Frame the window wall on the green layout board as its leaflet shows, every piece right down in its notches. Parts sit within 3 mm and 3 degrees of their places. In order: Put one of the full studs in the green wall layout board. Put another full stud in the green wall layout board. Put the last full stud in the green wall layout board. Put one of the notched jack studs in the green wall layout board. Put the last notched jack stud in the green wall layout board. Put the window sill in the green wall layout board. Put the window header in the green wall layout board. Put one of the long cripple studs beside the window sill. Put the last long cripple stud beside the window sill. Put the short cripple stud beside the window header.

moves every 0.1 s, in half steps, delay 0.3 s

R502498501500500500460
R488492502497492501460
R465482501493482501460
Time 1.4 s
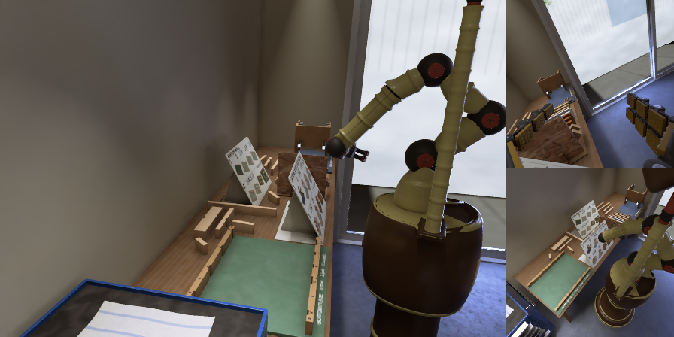C517 R612597647544524587581531450132e650507560

R441476501488472502500
R423480502487466501500
R414488503487462501460
R410492503485460500460
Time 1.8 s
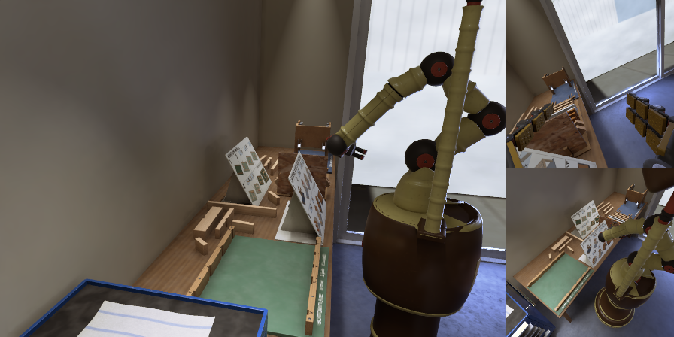C517 R605594647535527590586530458130e654505559

R410494502486460498460
R410496502486460498460
R411500500486460496460
R409500501486458496460
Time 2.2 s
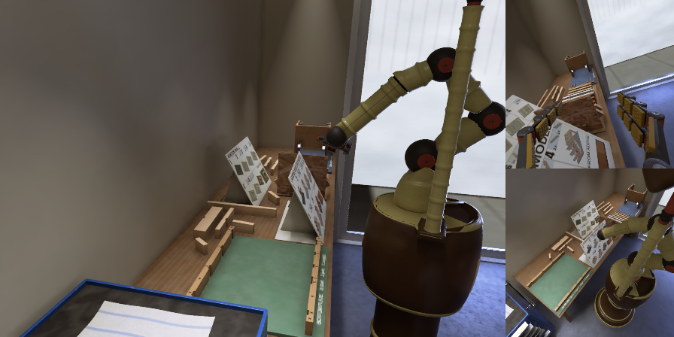C517 R589593647514535593593526476101e656502558

R409502499487458495460
R409502499485460494461
R410504497487460495500
R408506496488458493500
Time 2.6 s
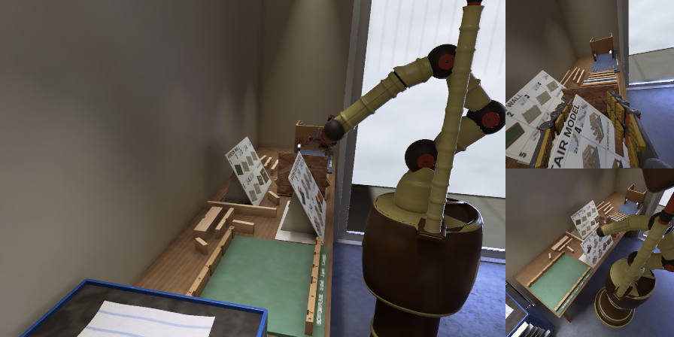C517 R570593647490544589597523500064e656500558

R409510494490458492500
R409512494490458492500
R410516493492458492500
R411518491495458491500
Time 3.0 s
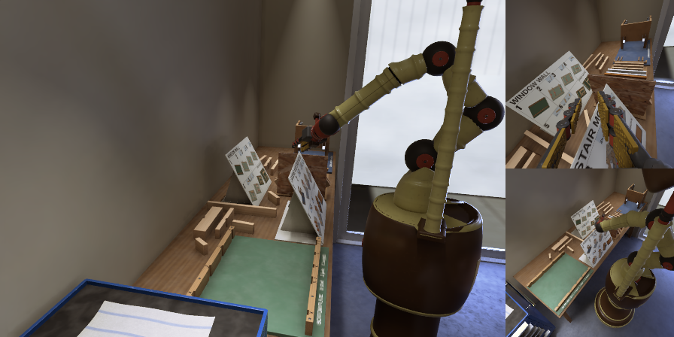C517 R551594646469552580595518525030e652498560

R412524487497458492500
R415530486497458492500
R420536484497458492500
R423542481498458490500
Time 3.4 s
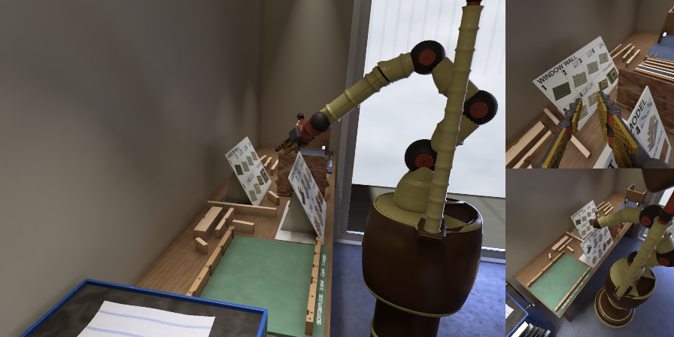C517 R530599644450558564584513553030e642497565

R434552477498460490500
R446562478496460488500
R459566479495462485500
R468570482494462482500
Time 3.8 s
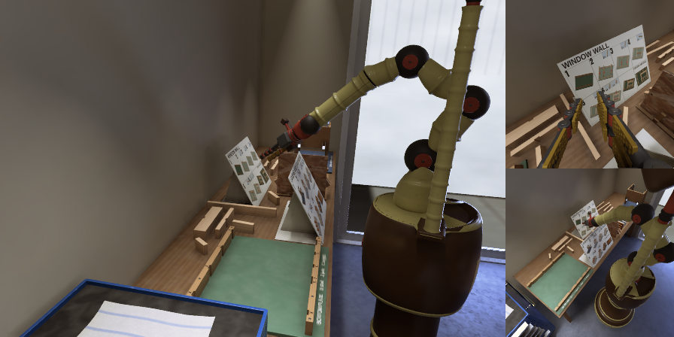C517 R513608640439563548566508574030e632502570

R476572484495462481500
R484576487493464480500
R490574492495466481500
R496572494497468481500
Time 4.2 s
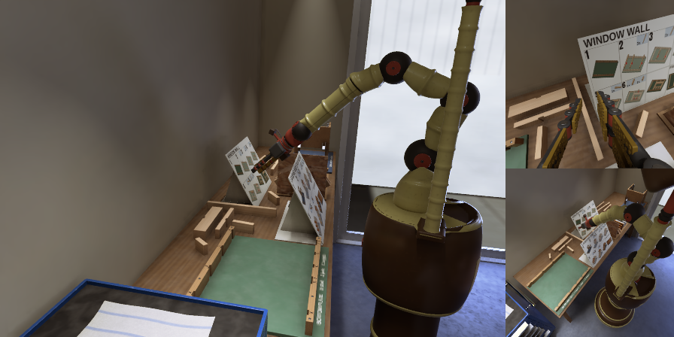C517 R506620636437571532548504587030e624506575

R502556496500472485500
R503540497500480489500
R503520499500490496500
R504508500501496498500
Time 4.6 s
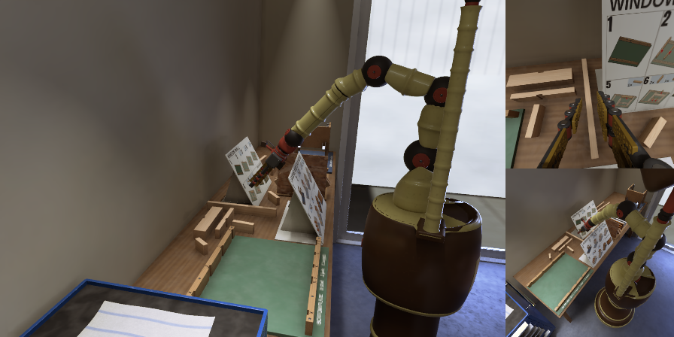C517 R503637634442580514525501597030e610510585

hold
hold
hold
hold
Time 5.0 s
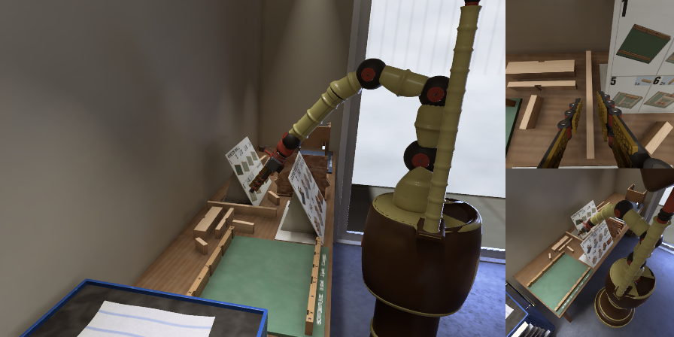C517 R504640634444582512520500598030e609512587

hold
R503494499
hold
R504494502
R504496502
hold
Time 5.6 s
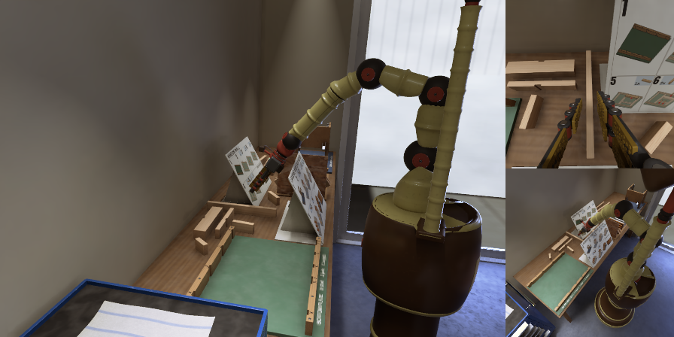C517 R503640634444582512520500598030e608512587

hold
R479504504
R455514509
R436524512500502500500
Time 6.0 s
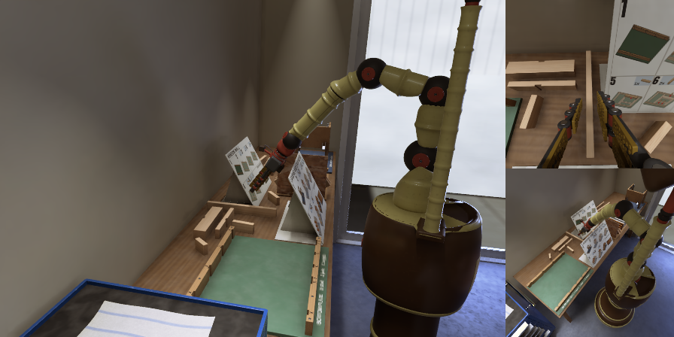C517 R504640634444582512520500598030e609511587

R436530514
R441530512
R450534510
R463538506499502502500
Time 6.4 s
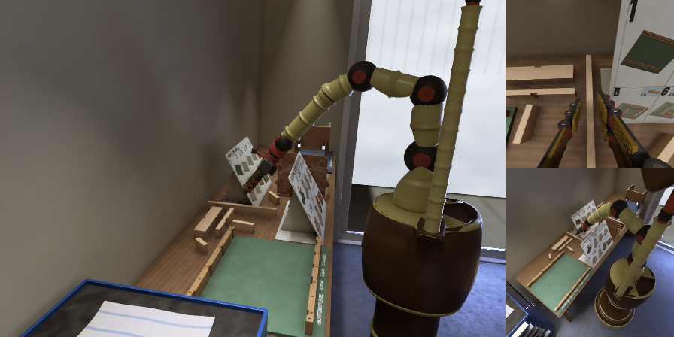C517 R494644636444582512521500598030e601514590

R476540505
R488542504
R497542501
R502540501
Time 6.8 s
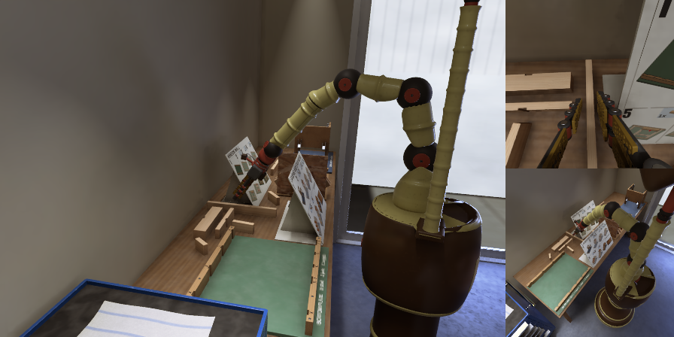C517 R484652638444582512522501598030e591521594

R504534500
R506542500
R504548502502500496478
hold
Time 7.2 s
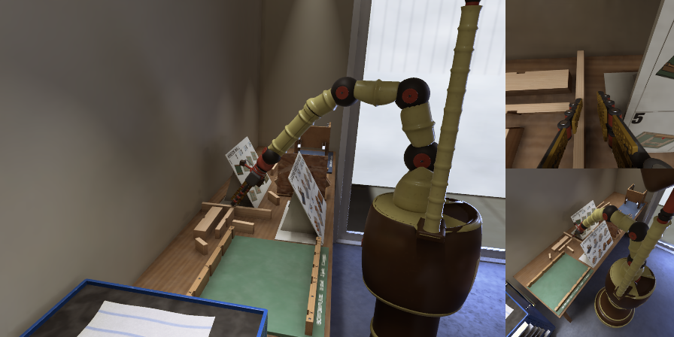C517 R482658638443581512522501598030e588528595

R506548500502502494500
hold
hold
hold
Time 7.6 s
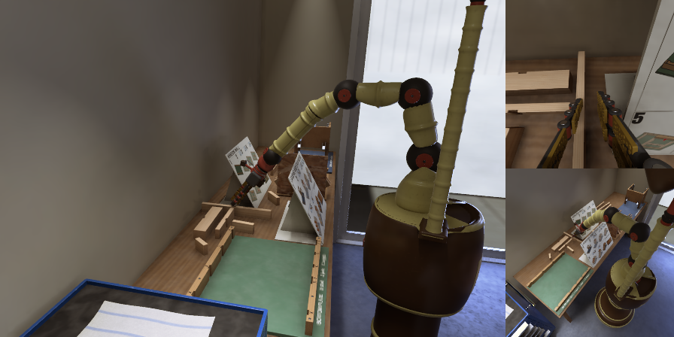C517 R482658638442580510521502598030e589532595

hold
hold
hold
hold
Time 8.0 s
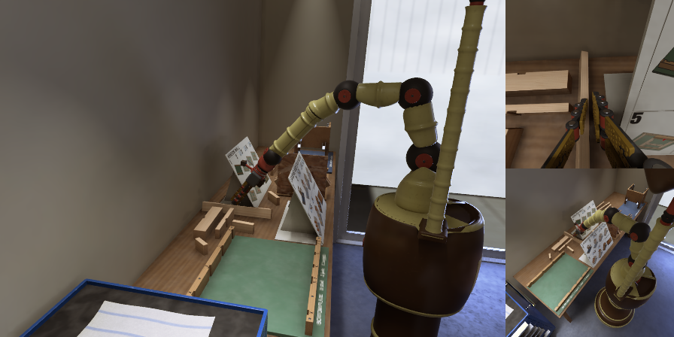C517 R482659639442580511522502598006e589532595

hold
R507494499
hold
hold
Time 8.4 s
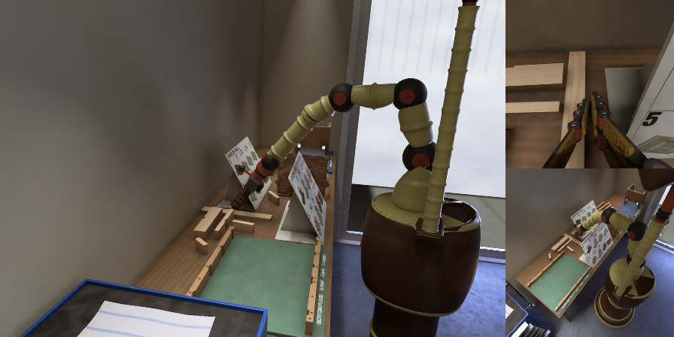C517 R482664638444582512522500598006e588534595

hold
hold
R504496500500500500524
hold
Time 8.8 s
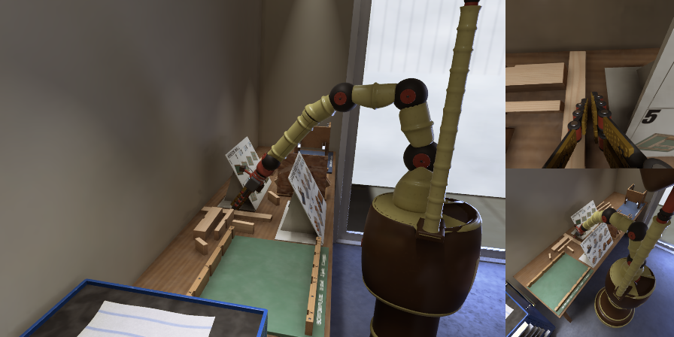C517 R482665638444582513522500598006e588534595

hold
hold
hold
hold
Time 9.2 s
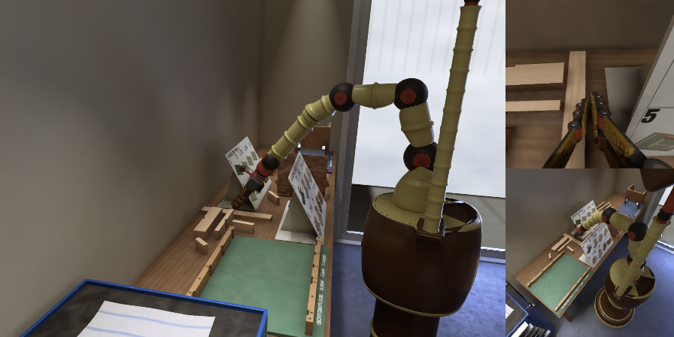C517 R483664638444582513522500598006e588533595

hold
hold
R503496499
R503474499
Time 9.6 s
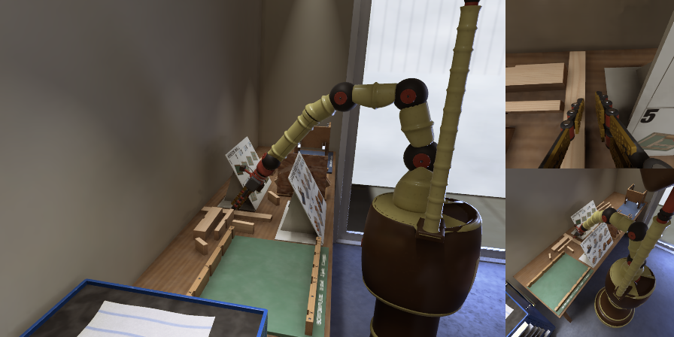C517 R483664638444582513522500598030e588533595

R506446500
R523428497
R545430491
R563438485
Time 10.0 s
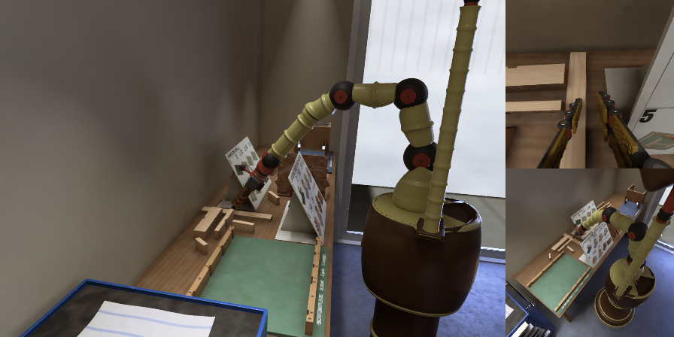C517 R483662638444582513522500598030e588532595

R569442485
R569448485
R562452487
R550464490
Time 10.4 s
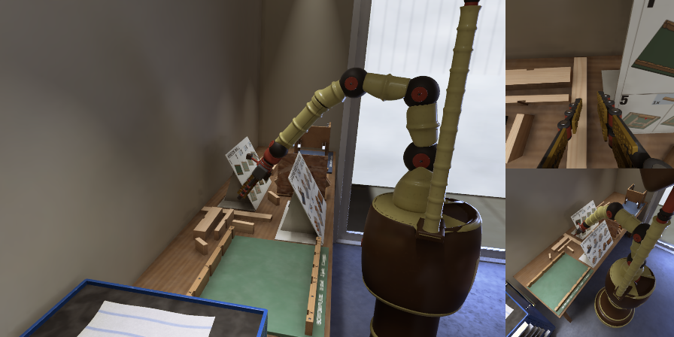C517 R492648636444582513522500598030e596520591

R535474493
hold
R507494499
hold
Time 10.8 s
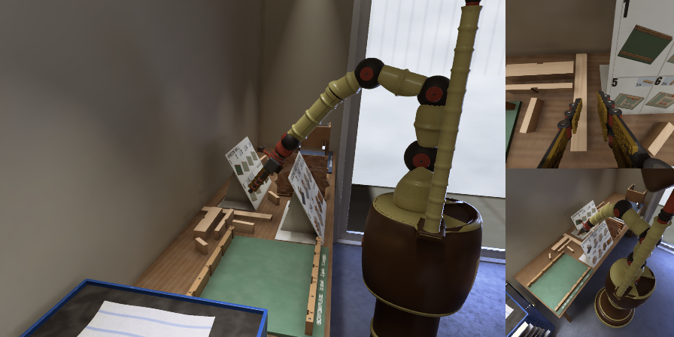C517 R503640634444582513522500597030e607511587

hold
hold
hold
R498492499500512504528
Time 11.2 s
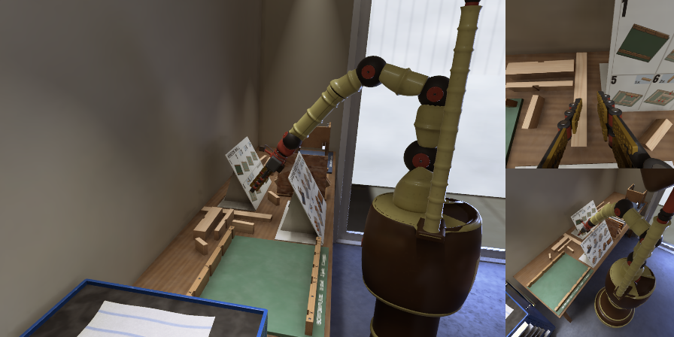C517 R504639633444582513522500598030e608510586

R493488497501524507500
R487484495504534510500
R484484496506538511500
R483484495505540509500
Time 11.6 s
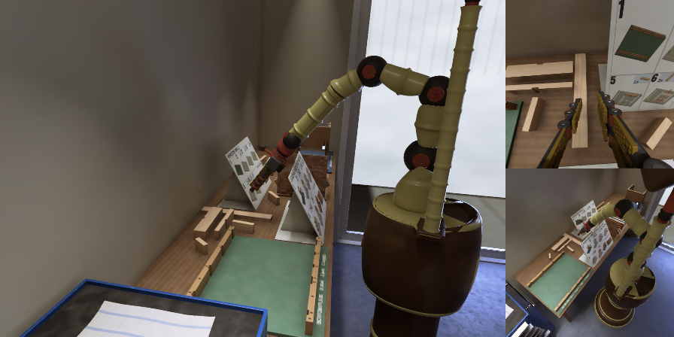C517 R503638633443581517530501596030e608509585

R482486497504540506500
R478488500503540503500
R481490499501540503500
R481488499498540499500
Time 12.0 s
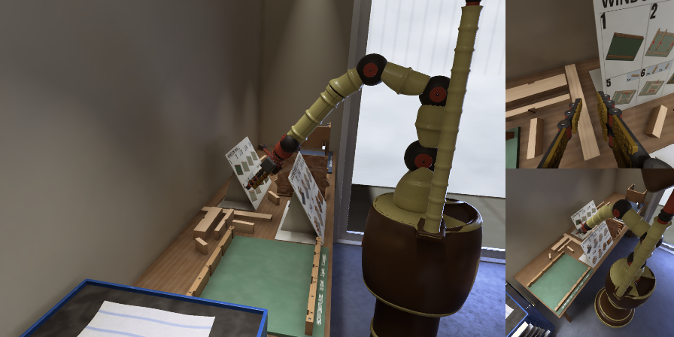C517 R499636632446576535554500584030e604506580

R483488499497542497500
R482490501495542496500
R482492501495540496500
R483490499494540498500
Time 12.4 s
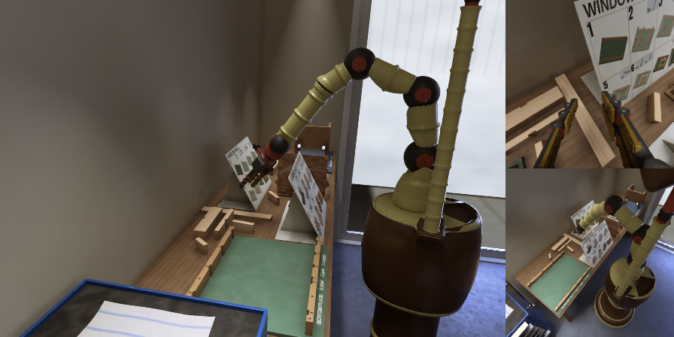C517 R496634632456577547573501568052e595503579

R483490499493540497500
R481490499493540497500
R480490500494540498500
R480490500494540500500
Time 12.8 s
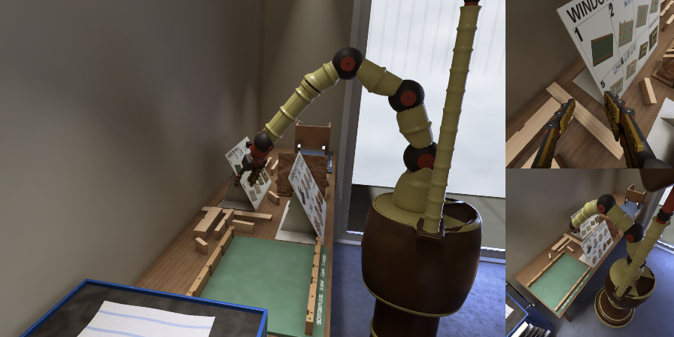C517 R491633631475580554591501541058e582504577

R480490500494540500500
R482490501494540500500
R483492499496540500500
R482490501496542500500
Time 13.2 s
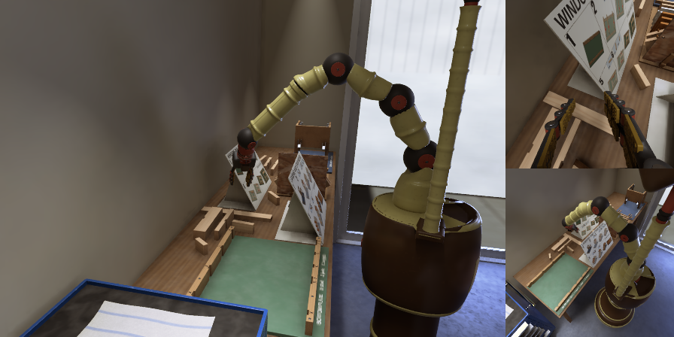C517 R487632631492583555599500514058e574509576

R480492500496542500500
R480492500495540502500
R483492499497540503500
R483490499497540503500
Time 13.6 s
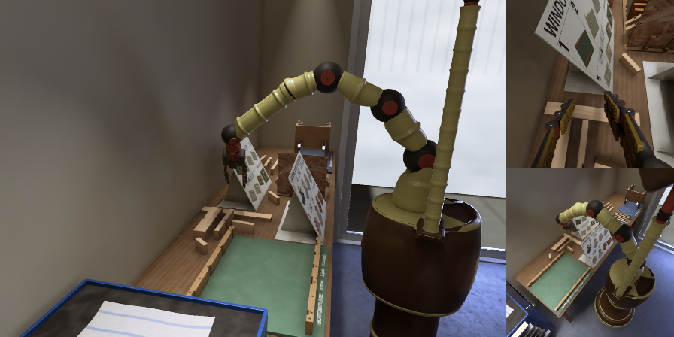C517 R482631630508586551599500484058e566517578

R483492499497540503500
R482492501497540503500
R482492501497542503500
R483492499497542503500
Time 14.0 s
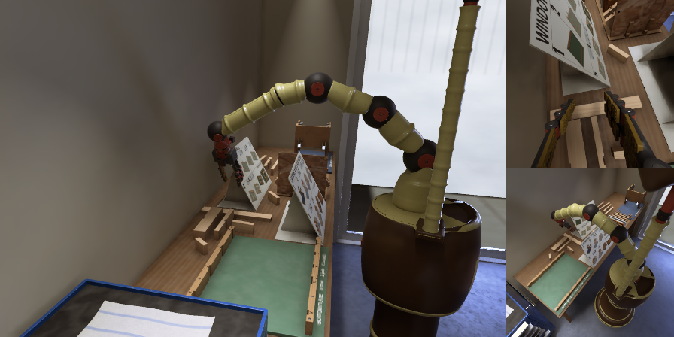C517 R478630629519587545592500460058e561524579

R486494498497540503500
R496498498498540504500
R508502497498540504500
R518504499498540504500
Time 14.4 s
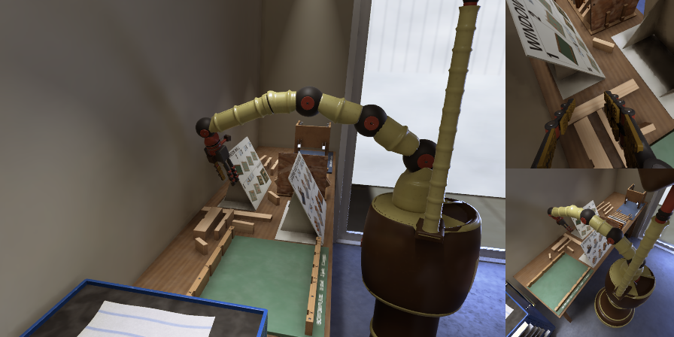C517 R474629629530589535576500435058e554536582

R522506500498540504500
R523510501498542504500
R524512499498542504500
R523514501498540506500
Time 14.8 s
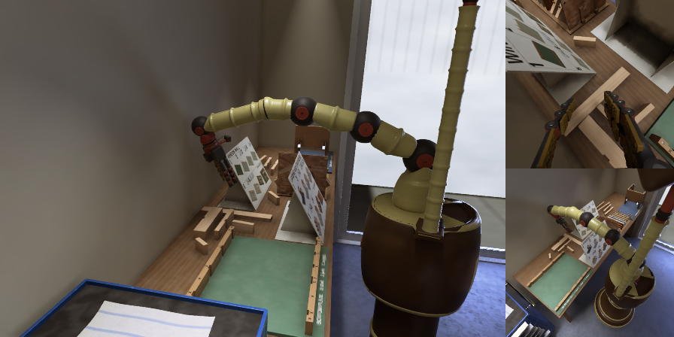C517 R475630629537590525555500417058e550546586

R521512502498540506500
R518514503498540504500
R516516504498542504500
R513520505498542504500
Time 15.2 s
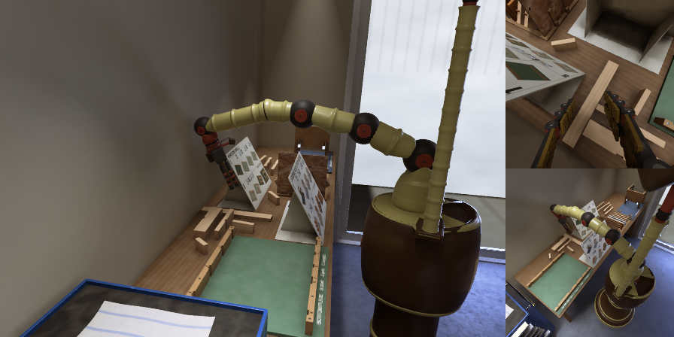C517 R478633629539591512529500404058e551549590

R511518505500540504500
R507516503500538504500
R506514502500534504500
R504512502499526502500
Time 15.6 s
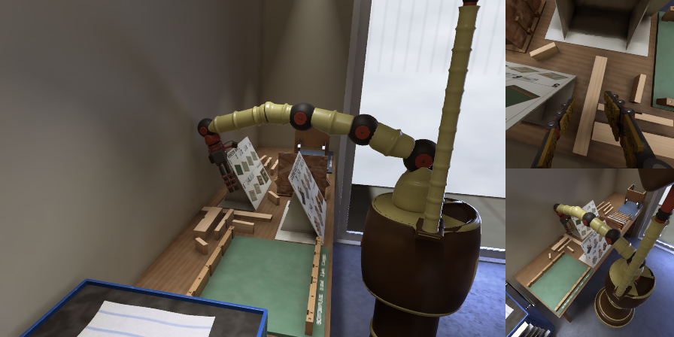C517 R480637630539592500500500400058e551552595

R504508502499518502500
hold
hold
R507496499500500500500
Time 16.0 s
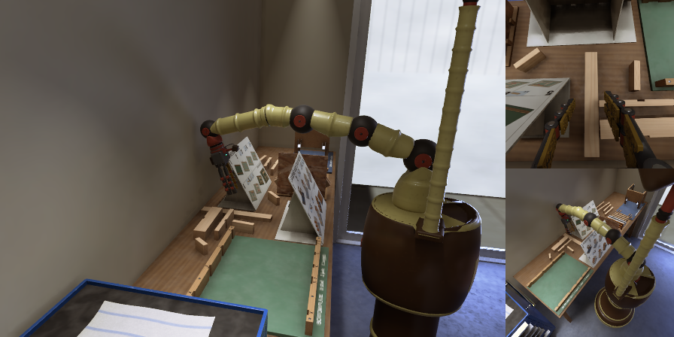C517 R480640630537593492478500402058e552555599

hold
hold
R519518495
R532542492
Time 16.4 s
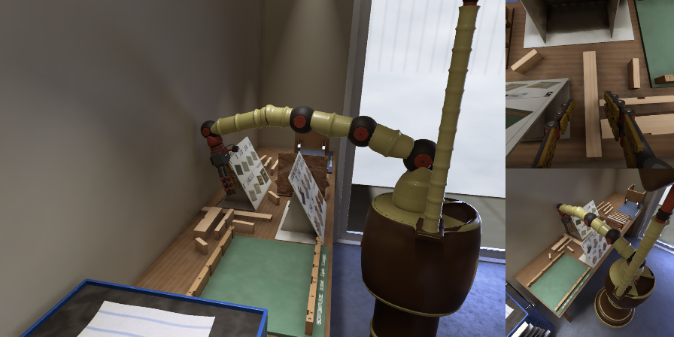C517 R480641630537593491476500403058e552556600

R545562486
R545566486
R542568487499500502500
R534564491
